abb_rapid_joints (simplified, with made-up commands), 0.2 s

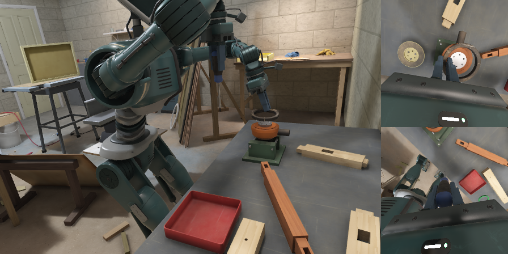R joints 115 26 -76 113 -59 103 -133, 312 -60 1128, 0 0 -100, 72 -69 0, 28. L joints 93 42 -93 116 75 -81 -116, 457 127 939, 31 -5 -95, -21 -98 -2, 10. Torso joints 358. Base. Camera 464 -837 1227, -30 89 -34, 95 28 -10
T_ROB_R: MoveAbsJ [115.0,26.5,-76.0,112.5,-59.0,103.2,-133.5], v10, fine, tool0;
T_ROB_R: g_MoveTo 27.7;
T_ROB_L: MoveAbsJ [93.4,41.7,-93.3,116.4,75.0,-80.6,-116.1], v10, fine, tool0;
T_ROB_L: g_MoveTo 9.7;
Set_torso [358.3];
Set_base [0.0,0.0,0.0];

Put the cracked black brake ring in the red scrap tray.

T_ROB_R: g_MoveTo 0.2;
T_ROB_L: MoveAbsJ [94.2,41.8,-92.6,116.4,76.2,-81.5,-116.3], v50, fine, tool0;
T_ROB_L: g_MoveTo 7.0;
Set_base [-0.1,0.0,0.0];
